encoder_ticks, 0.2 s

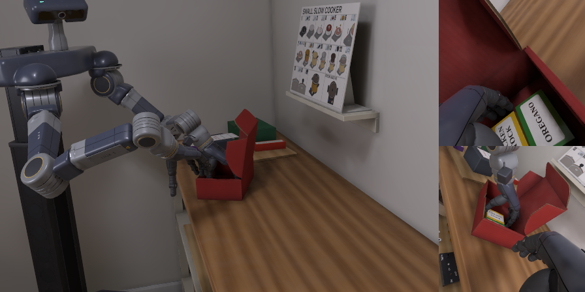R joints 55 64 -56 72 95 -88 -61, 537 -267 986, 6 17 -98, 34 93 18, 96, tips 15 -12 123, 21 105 124, 4 106 125, -13 107 122, -28 104 102. L joints 5 51 -58 77 13 -82 52, 578 -10 882, 0 0 -100, -100 0 0, 86, tips 16 4 125, 21 -97 126, 4 -97 125, -13 -98 122, -28 -98 106. Torso joints 580. Base. Camera 933 -1383 1421, -25 93 -28, 97 24 -6
2671,2776,1411,2862,3131,1043,1354,96,15,-12,123,21,105,124,4,106,125,-13,107,122,-28,104,102,2101,2624,1385,2919,2197,1120,2642,86,16,4,125,21,-97,126,4,-97,125,-13,-98,122,-28,-98,106,580,0,0,2048

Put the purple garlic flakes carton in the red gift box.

2671,2776,1411,2862,3131,1043,1354,96,15,-11,123,21,106,124,4,107,125,-13,107,122,-28,104,102,2101,2626,1387,2921,2199,1116,2641,86,16,4,124,21,-97,126,4,-97,125,-13,-98,122,-28,-98,106,580,0,0,2048
